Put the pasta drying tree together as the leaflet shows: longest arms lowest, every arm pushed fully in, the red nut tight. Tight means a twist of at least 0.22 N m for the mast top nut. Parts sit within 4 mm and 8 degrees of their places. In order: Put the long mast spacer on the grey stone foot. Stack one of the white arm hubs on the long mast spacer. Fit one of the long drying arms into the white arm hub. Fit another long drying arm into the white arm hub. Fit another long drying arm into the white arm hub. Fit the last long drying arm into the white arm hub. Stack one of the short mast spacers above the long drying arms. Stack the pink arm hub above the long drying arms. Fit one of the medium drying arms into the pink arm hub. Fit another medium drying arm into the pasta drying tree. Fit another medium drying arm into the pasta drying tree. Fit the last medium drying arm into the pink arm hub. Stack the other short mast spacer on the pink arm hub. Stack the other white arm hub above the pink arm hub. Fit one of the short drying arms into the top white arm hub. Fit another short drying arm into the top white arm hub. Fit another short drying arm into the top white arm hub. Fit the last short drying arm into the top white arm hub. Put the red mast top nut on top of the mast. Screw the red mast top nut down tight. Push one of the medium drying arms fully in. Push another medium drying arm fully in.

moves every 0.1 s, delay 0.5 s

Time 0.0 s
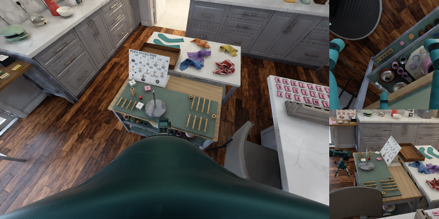C560 R498728309500600500496500600148t500416653i573542653m427542653e498643266 E498560

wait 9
R500500500500501500500
R500498500502506499500t500506500i495497500m505497500
R499496500504511498500t500512500i490494500m510494500
R497494500505518498500t500511500i490494500m510494500
R496493502507524497500t500509500i491495500m509495500
R495492503508528497500t500506500i491495500m509495500
R493491503508529498500t500505500i491495500m509495500
R492490504508530498500t500505500i491495500m509495500
R492491504507530499500t500507500i491495500m509495500
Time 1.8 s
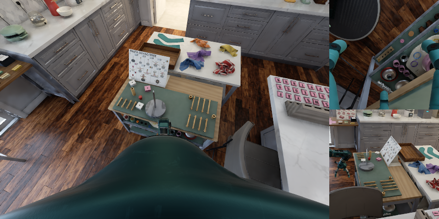C560 R498727309502600503507497600134t500425653i565538653m435538653e498644263 E498560

R492491505507530500500t500508500i491495500m509495500
R492490505507530500500t500508500i490494500m510494500
R491490505506530500500t500508500i490494500m510494500
R491490505506531501500t500508500i490494500m510494500
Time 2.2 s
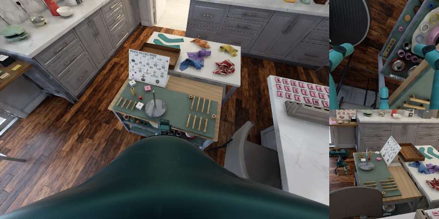C560 R495723310509599512545485588112t500433653i555532653m445532653e499645255 E498560

R491491505506531502500t500508500i490494500m510494500
R491490505506531502500t500508500i489494500m511494500
R491490505506530503500t500511500i495497500m505497500
R492490505506530504500t500512500i495497500m505497500
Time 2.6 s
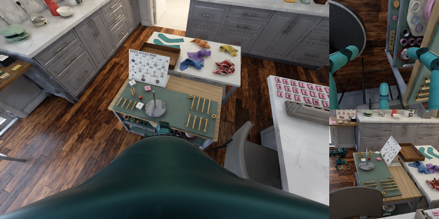C560 R492719313517597516577477559090t500442653i544525653m456525653e499646249 E498560

R492491504506528505500t500513500
R493492505505525505500t500506498i489494497m511494497
R495494503504519504500t500502500i499500500m501500500
R496495503503513503500t500502500
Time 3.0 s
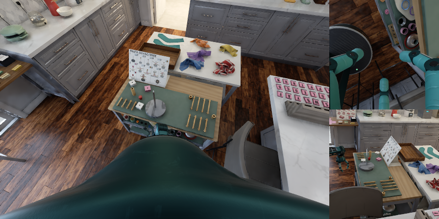C560 R488715315522596515595476518064t500452653i532518653m468518653e499646244 E498560

R498497501502506502500
Rt500502500
R500500500500500500500
hold
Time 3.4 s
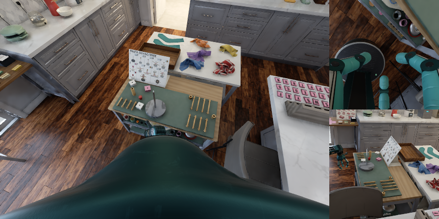C560 R485712317521597514596482479046t500465652i525515652m475515652e500645240 E498560

hold
hold
B500500507
B500500518
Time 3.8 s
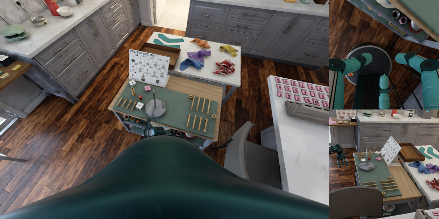C560 R485711317520597514594485471049t500467653i528516653m472516653e500645239 E498560

B500500533
B500500546
R499500500 B500500557
B500500566
R499500499 B500500573
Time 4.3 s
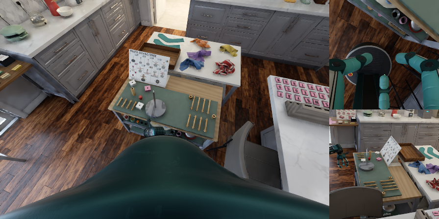C560 R484711317520597514594485471050t500467653i528516653m472516653e500645239 E498560

B500500578
B500500580
B500500579
B500500576
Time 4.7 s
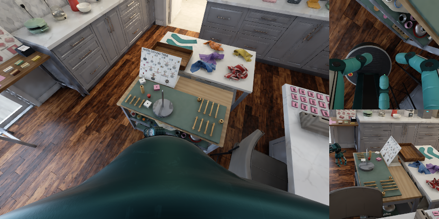C560 R484711317520597514594485471050t500467653i528516653m472516653e499645239 E498560

B500500571
B500500563
B500500553
B500500541
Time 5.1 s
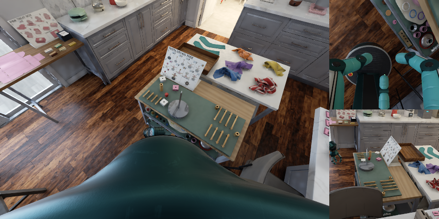C560 R484711317520597514594485471050t500467653i528516653m472516653e500645239 E498560

B500500529
R501500501 B500500515
B503500505
B511500500
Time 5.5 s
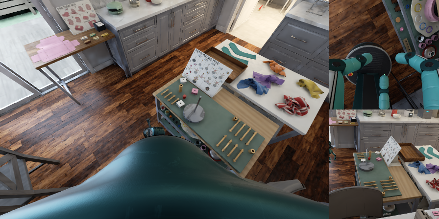C560 R484711317520597514594485471050t500467653i528516653m472516653e500645239 E498560

B521500499
B532500499
B543500499
B552500500
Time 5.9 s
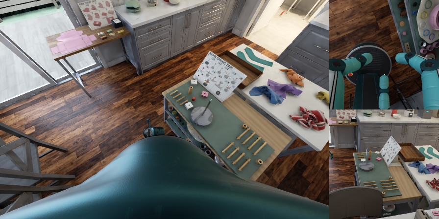C560 R484711317520597514594485471050t500467653i528516653m472516653e500645240 E498560

B559500500
B564500500
B569500500
B571500500
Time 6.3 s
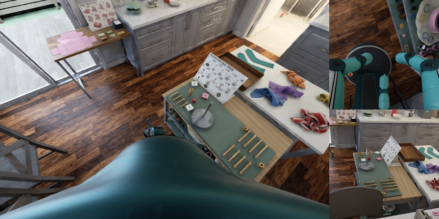C559 R484710318520597515594485471050t500467653i528516653m472516653e500645243 E498560

B571500500
B570500500
B567500500
B561500500
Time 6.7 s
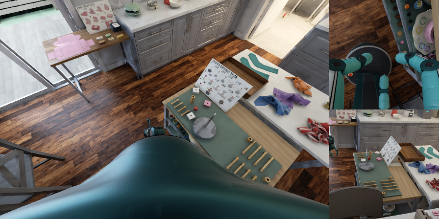C560 R484711318520597514594485471050t500467653i528516653m472516653e500645239 E498560

B554500500
B546500500
B538500500
B527500500
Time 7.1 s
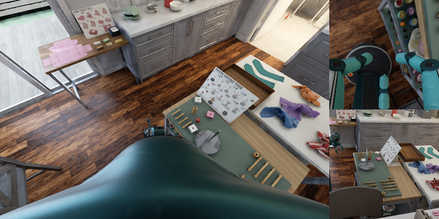C560 R484711317520597514594485471050t500467653i528516653m472516653e500645242 E498560

B516500500
B505500498
B500500490
B499500477
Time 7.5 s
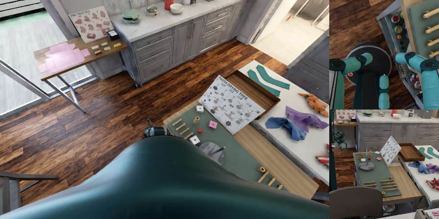C560 R484711317520597514594485471050t500467653i528516653m472516653e500645240 E498560

R501500499 B500500462
B500500450
R501501502 B500500439
B500500430
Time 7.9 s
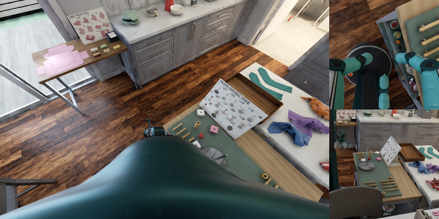C560 R484711317520597514594485471050t500467653i528516653m472516653e500645238 E498560

R501499499 B500500424
B500500421
B500500421
B500500423
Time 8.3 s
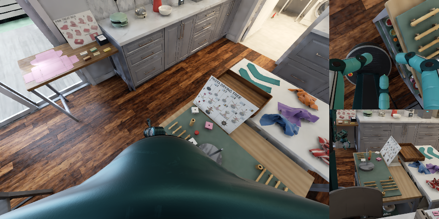C560 R485711317520597514594485471050t500467653i528516653m472516653e500645239 E498560

R500500501500501500500 B500500428
B500500435
R500500500 B500500445
B500500457
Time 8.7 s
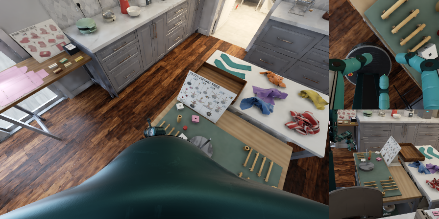C560 R485711318520597514594485471050t500467653i528516653m472516653e500645240 E498560

R499500499 B500500470
R499500500500499500500 B500500484
R499500500
R499500500
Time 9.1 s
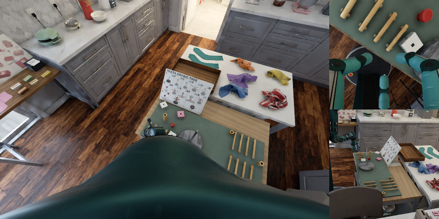C560 R485711317520597514594485470050t500467653i528516653m472516653e500645239 E498560

hold
hold
R500500501500501500500
R500499509500504501500
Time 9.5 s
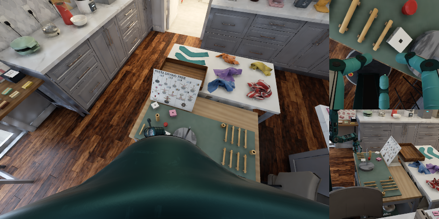C560 R485711317520597514594485471050t500467653i528516653m472516653e500645239 E498560

R500498519500509502500
R501497531500514503500
R502496539499518504500
R502496546499521505500
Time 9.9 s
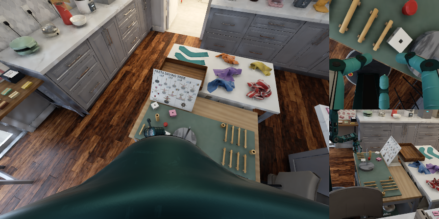C560 R484711317520597514594485471050t500467653i528516653m472516653e500645239 E498560

R502495549500523506500
R502495550500524506500
R503496549500524507500
R502497547500524507500
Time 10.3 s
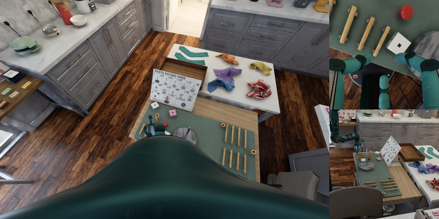C560 R485710326519598511590488457050t500467653i528516653m472516653e498646250 E498560

R502499543500523507500
R502502536500521506500
R502505528500518505500
R501506518500514504500
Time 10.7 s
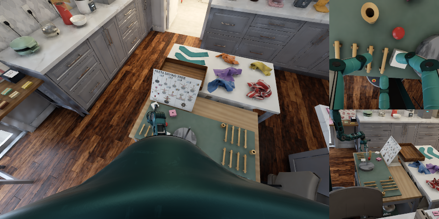C560 R485708346513599504571494430050t500467653i528516653m472516653e497643268 E498560

R500506510500510503500
R500504504500505502500
hold
hold
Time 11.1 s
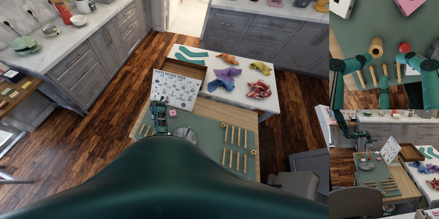C560 R486709363504600500546499411050t500467653i528516653m472516653e496637283 E498560

hold
R496508497
R493516495501500500500
R494520495
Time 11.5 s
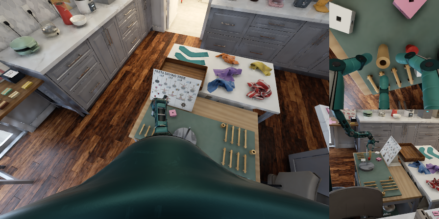C560 R486711367500600499535499406050t500467653i528516653m472516653e496635287 E498560

R497519497
R499516500
R500513500
R501507500
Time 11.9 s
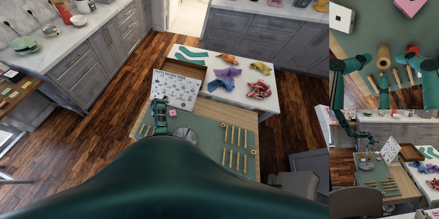C560 R485713366500600500535500406050t500467653i528516653m471516653e496636287 E498560

hold
hold
hold
Rt500503500i497498500m503498500
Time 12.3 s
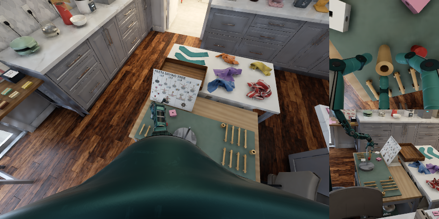C560 R484721365500600500535500406050t500467653i528516653m471516653e495634289 E498560

Rt500505500i495497500m505497500
Rt500505500
Rt500505500i495497500m505497500
Rt500505500i495497500m505497500
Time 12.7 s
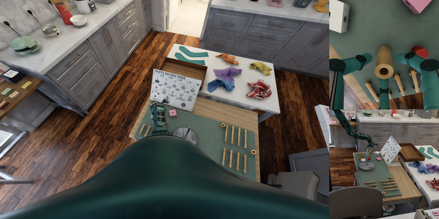C560 R484721365500600501535501406050t500467653i528516653m472516653e495634289 E498560

Rt500505500i495497500m505497500
Rt500505500i495497500m505497500
Rt500505500i495497500m505497500
Rt500501500i497498499m503498499
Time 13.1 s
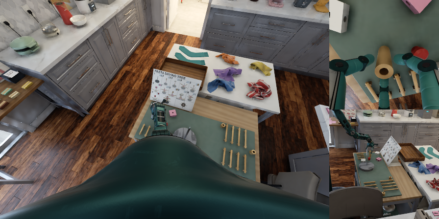C560 R484721365500600501535501406038t500472652i524514653m476514653e495634289 E498560

Rt500504498i493496496m507496496
Rt500508496i489494494m511493494
hold
R500498500
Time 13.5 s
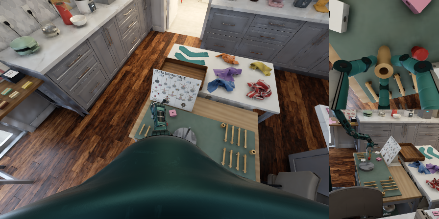C560 R484721365500600501535501406029t500477653i519511654m480511654e495634289 E498560

R500491500
R501482500t500507497
R503472498500501502500
R507465495500502504500
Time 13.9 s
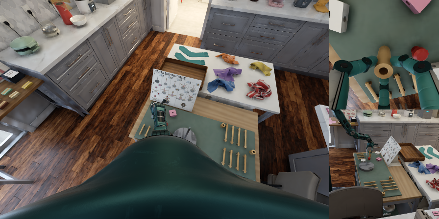C560 R484721365500600500535500406027t500478652i518511653m481511653e495634289 E498560

R514458490500503505500
R520454485500503505500
R525453481500504505500
R528453479500505504500
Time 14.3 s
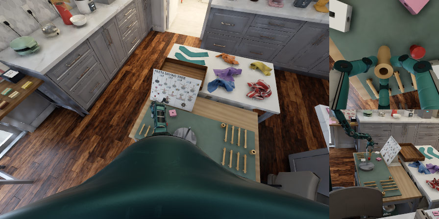C560 R485715365499600501535501406027t500478652i518511653m481511653e496636285 E498560

R530454477500505504500
R531454476500505503500
R532455474501506502500
R534455473502506501500
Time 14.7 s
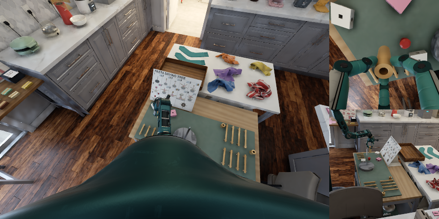C560 R492696359492600502530505405027t500478652i518511653m481511653e500641275 E498560

R535456472502506501500
R536456472502507500500
R536458471502508499500
R537460470502508498500
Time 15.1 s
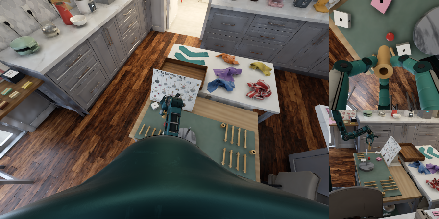C560 R504677349488599505522508403027t500478652i518511653m481511653e503643268 E498560

R537466470501508496500
R535474471499508495500
R530486474496506495500
R525496478493504495500
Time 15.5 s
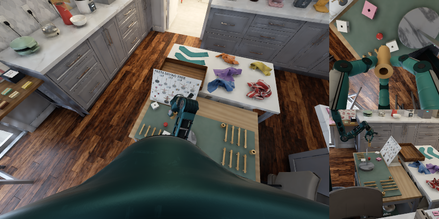C560 R519659338488599511512512402027t500478652i518511652m481511653e507643265 E498560

R518504485491502495500
R512508490491501496500
R506506495494500498500
hold
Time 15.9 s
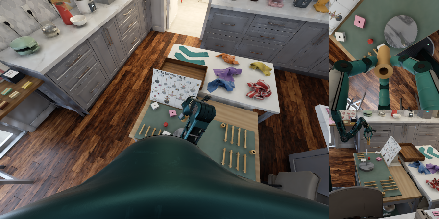C560 R533648326495599512503512401027t500478652i518511652m481511653e511642266 E498560

hold
hold
R500501500
R499503500
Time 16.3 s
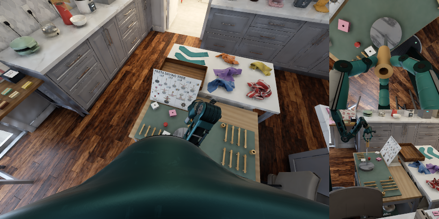C560 R538650320500600501501501400027t500478652i518511652m481511653e513642266 E498560

R499505499
R498506499501500499500
R499505499
R499505500
R500505500
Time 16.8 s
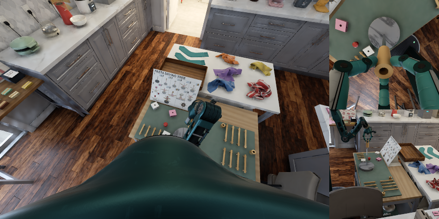C560 R539650320500600501501501400027t500478652i518511652m481511653e513642266 E498560

R500506500
R500506500
R500506500
R500505500
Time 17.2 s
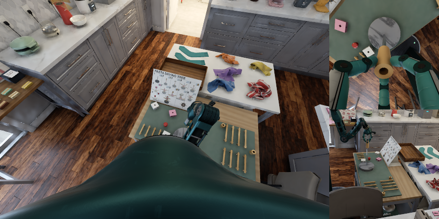C560 R538653320501600502501502400027t500478652i518511652m481511653e511643264 E498560

R500505500
R500505499
R500505499
R500505500
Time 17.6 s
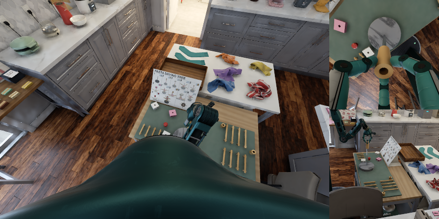C560 R538655320501600502501502400027t500478652i518511652m481511653e510643262 E498560

R500505500
R500506500
R500506500
R500504500
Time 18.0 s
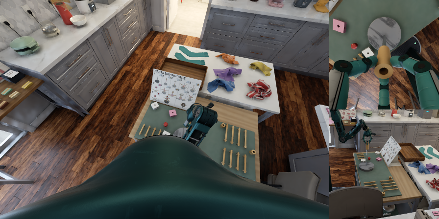C560 R538657320501600501501501400027t500478652i518511652m481511653e509644261 E498560

hold
hold
R500500500
hold
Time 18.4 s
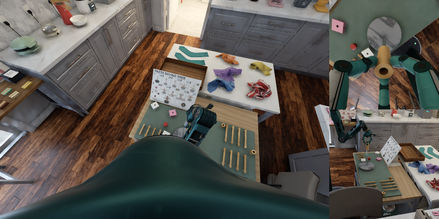C560 R538660320501600501501501400027t500478652i518511652m481511653e508644260 E498560

R500506500t500506497i492495496m509494495
R500517500t500505498i493495497m508494496
R499527500i493496497m507495497
R499532499501500501500i494496497m506495497
R500531499503500504500t500505498m506495497
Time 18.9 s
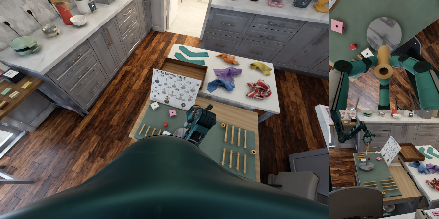C560 R538660320501600502501502400027t500478652i518511652m481511653e508644259 E498560

R502527499505500508500m506495497
R502523499507500513500t500504498m506495497
R503520499509500516500i495496498m506496498
R502519498511500517500m506495497
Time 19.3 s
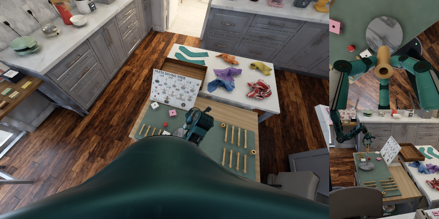C560 R538670320501600502501502400027t500478652i519511653m481511653e504645255 E498560

R502519499511500517500i496497498m505495497
R501520499510499517500i496497499m506495497
R502521499510499517500t500504499i497498499m504496498
R501524499508500515500i497497499m504496498
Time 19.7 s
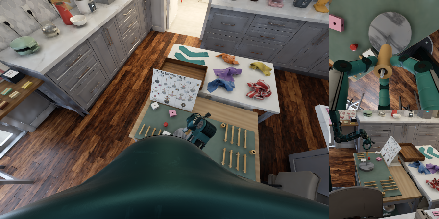C560 R538680320484598511500511401028t500477652i518511652m481511653e503645251 E498560

R500527500506500511500i496497499m504496498
R499530500i495496499m505496498
R499533500502500502500t500506498i494495498m505495497
R498534501i494495498m506495497
